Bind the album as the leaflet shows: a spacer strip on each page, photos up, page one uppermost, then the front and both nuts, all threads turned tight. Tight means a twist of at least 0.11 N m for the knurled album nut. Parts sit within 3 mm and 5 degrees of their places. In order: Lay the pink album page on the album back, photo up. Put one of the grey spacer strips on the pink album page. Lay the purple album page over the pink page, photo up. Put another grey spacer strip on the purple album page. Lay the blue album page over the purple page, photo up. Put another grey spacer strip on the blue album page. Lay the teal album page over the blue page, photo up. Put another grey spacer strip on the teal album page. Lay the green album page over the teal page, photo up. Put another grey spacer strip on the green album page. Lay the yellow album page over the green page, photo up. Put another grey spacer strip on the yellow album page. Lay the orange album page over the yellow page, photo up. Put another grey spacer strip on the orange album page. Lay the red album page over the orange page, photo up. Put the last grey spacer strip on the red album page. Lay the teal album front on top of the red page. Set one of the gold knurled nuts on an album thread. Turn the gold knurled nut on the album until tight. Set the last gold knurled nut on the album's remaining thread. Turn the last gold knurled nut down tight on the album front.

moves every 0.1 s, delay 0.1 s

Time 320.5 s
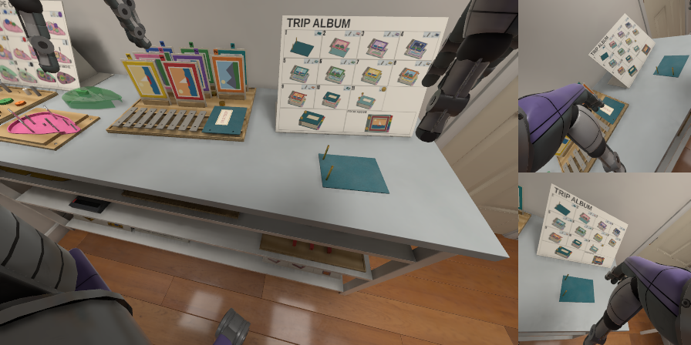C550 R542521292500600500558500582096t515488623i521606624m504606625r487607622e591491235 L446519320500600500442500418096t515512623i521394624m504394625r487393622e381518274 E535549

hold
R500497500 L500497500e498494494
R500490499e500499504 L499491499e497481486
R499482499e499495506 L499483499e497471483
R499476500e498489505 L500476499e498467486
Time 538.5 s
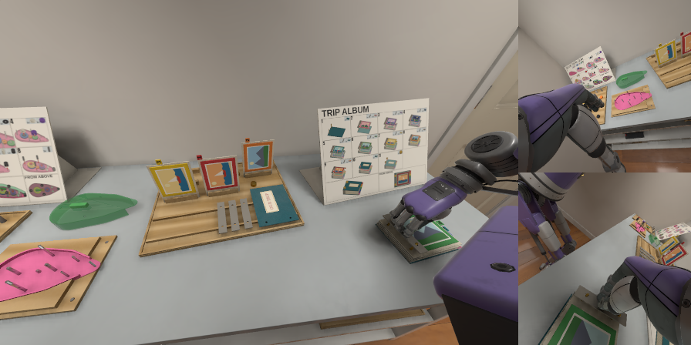C539 R590597314500600500403500475000t515544624i521553626m504552625r487551621e618511263 L393522223500600500549500413096t515512623i521394624m504394625r487393622e415513138 E471539

R500501501t502512496i499492497m500498499
R499501501
R499501501i499493497
R499500501t502510496
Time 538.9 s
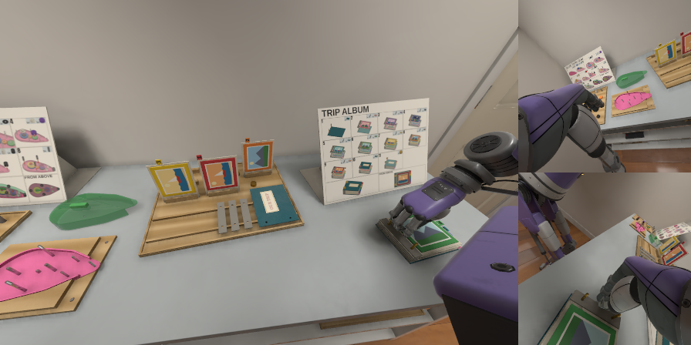C539 R590597314500600500403500475000t514545624i521553626m504552625r487551621e617511263 L393522223500600500549500413096t515512623i521394624m504394625r487393622e414513138 E471539

hold
hold
hold
Re502504496
Rt502506498i499494498m501499499e504510493
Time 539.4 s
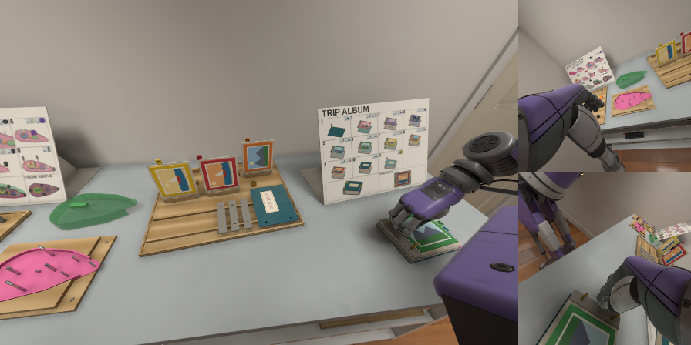C539 R590597314500600500403500475000t514546624i521553626m504552625r487551621e618511263 L393522223500600500549500413096t515512623i521394624m504394625r487393622e414513138 E471539

Rt501502499i500497499m501500500e505514492
Rt501502499e505515492
Rt501502499i500497499e505516491
Re505517491
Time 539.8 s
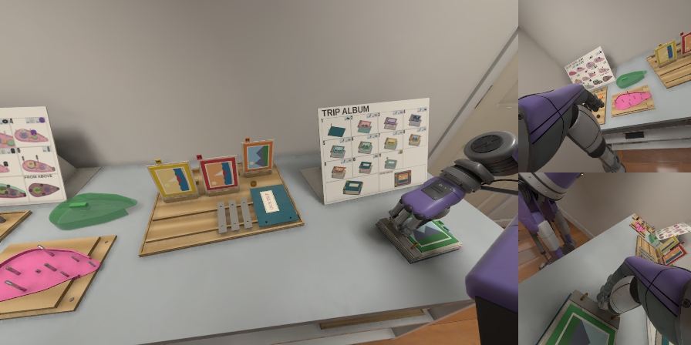C539 R590597314500600500403500475000t514544624i521554626m504553625r487551621e619516260 L393522223500600500549500413096t515512623i521394624m504394625r487393622e414513138 E471539

Re504517493
Re503517494
R500499500e503519492
R498490501500501500500t500499500i500501500m500502500r500503501e502511493
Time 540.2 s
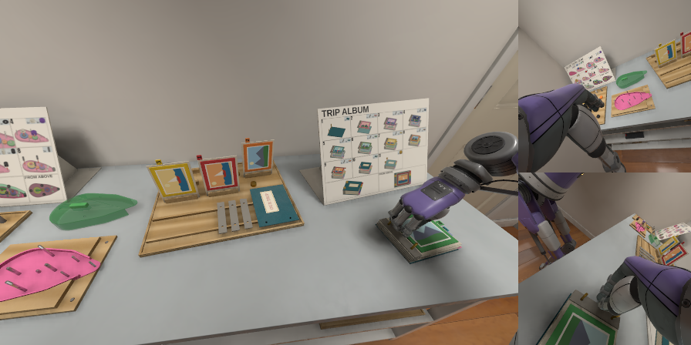C539 R590597314500600500403500475000t515544624i521554626m504553625r487551621e621524257 L393522223500600500549500413096t515512623i521394624m504394625r487393622e414513138 E471539

R493479502500502500500t500490500i500508500m499508500r500510501e501501493
R476477506500507500500t500483500i500512500m500509500r501511500e500495497
R454481511500514501500t500484500i500512500m500512500r500513500e499493504
R441484515500518501500r500509500
